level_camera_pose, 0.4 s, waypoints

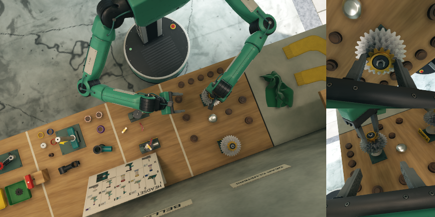R 94 1252 139, 80 59 9, 11 0 -99, 77. L 276 1320 189, 0 100 0, -79 0 62, 56. Base. Camera 1457, 0 100 9, 100 0 0
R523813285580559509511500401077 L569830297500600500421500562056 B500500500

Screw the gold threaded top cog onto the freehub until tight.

R524813285 L569830297500600500500500600047
